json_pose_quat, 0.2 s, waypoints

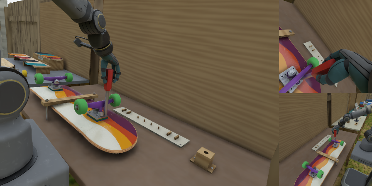R 411 99 235, 0 0 -100, 99 17 0, 28, tips 13 19 104, 18 60 105, 3 60 105. Base. Camera 33 -398 377, 72 64 -28, 68 -72 14
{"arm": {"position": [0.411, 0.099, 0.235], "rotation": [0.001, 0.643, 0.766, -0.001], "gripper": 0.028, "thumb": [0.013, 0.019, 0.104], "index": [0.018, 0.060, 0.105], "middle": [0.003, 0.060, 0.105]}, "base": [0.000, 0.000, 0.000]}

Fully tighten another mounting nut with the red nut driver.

{"arm": {"position": [0.410, 0.100, 0.235], "rotation": [-0.002, 0.647, 0.763, 0.001], "gripper": 0.026, "thumb": [0.013, 0.020, 0.104], "index": [0.017, 0.059, 0.105], "middle": [0.003, 0.059, 0.105]}}
